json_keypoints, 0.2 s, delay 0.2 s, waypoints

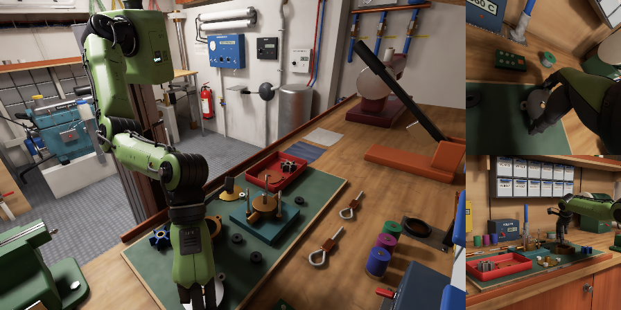R 595 -516 933, -4 -3 -100, 59 -81 0, 94, tips 15 -8 124, 24 102 125, 7 102 126, -10 40 66. Camera 772 -700 1347, -41 77 -48, 90 44 -6
{"arm": {"points": [600.0, -512.3, 1052.9, 561.5, -469.6, 933.0, 629.0, -561.9, 933.0], "thumb": [15.3, -7.5, 124.1], "index": [23.7, 101.7, 124.9], "middle": [6.6, 101.9, 125.7], "ring": [-10.1, 40.1, 65.9]}}

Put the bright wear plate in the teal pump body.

{"arm": {"points": [598.3, -512.8, 1053.1, 567.2, -478.6, 933.2, 621.7, -553.1, 933.3], "thumb": [15.2, 4.8, 124.1], "index": [23.7, 88.7, 124.9], "middle": [6.6, 90.8, 124.7], "ring": [-10.1, 40.1, 66.0]}}
